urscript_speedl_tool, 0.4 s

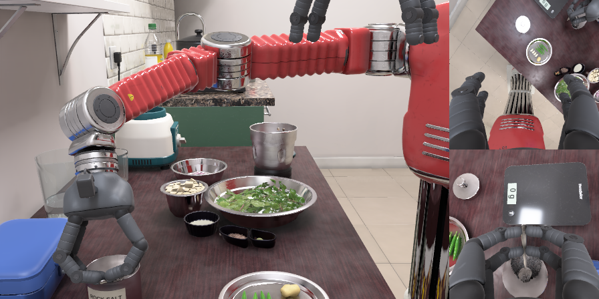R -163 329 526, 13 88 -46, -99 6 -15, 4, tips 18 -10 130, 18 10 130, -18 9 131, -18 -9 130. L 153 7 531, 0 100 0, -69 0 72, 126, tips 18 74 147, 18 -74 147, -18 -74 147, -18 74 147. Camera 406, 0 26 96, 100 1 0

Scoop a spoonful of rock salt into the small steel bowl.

speedl(in_tool([0.029, 0.001, 0.008, -0.14, -0.60, 0.03]), a=5) # right
rq_move(255) # right
set_thumb([0.000, 0.000, 0.000]) # right
set_index([0.000, 0.000, 0.000]) # right
set_middle([0.000, 0.000, 0.000]) # right
set_ring([0.000, 0.000, 0.000]) # right
speedl(in_tool([0.000, 0.000, 0.000, 0.00, 0.00, 0.00]), a=5) # left
rq_move(0) # left
set_thumb([0.000, 0.000, 0.000]) # left
set_index([0.000, 0.000, 0.000]) # left
set_middle([0.000, 0.000, 0.000]) # left
set_ring([0.000, 0.000, 0.000]) # left
